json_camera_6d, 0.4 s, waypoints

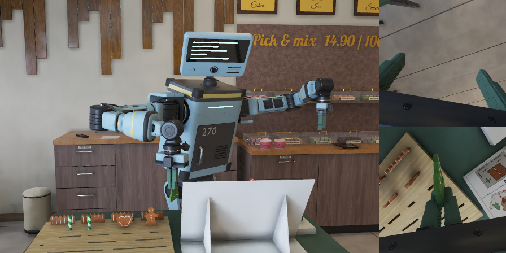R -64 218 1319, 0 99 12, 93 5 -37, 7. L 667 0 1795, -1 99 12, 48 -10 87, 110. Base. Camera 1367, 0 -99 -12
{"right": {"position": [-0.064, 0.218, 1.319], "rotation": [0.370, -0.108, 0.923, 0.929, 0.048, -0.367], "gripper": 0.007}, "left": {"position": [0.667, 0.000, 1.795], "rotation": [-0.879, -0.064, 0.472, 0.476, -0.101, 0.874], "gripper": 0.110}, "base": [0.000, 0.000, 0.000]}

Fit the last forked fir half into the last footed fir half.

{"right": {"position": [0.082, 0.205, 1.345], "rotation": [-0.030, -0.124, 0.992, 1.000, -0.002, 0.030], "gripper": 0.008}, "left": {"position": [0.668, 0.001, 1.795], "rotation": [-0.879, -0.065, 0.472, 0.476, -0.101, 0.874], "gripper": 0.110}, "base": [0.000, 0.000, 0.000]}
